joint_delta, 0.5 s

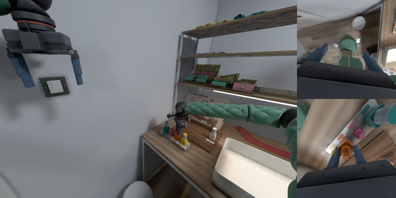R joints 98 68 -105 110 90 -81 -38, 703 -431 101, 0 0 -100, 98 -18 0, 41. L joints 131 48 -86 119 -48 105 -101, 499 152 563, 0 0 -100, 0 -100 0, 110. Torso joints 598. Base. Camera 151 -28 617, 90 -26 -35, -27 -96 0

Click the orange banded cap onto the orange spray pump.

R497517504495499497486500 L499501499503499498501500 T503 B500500500
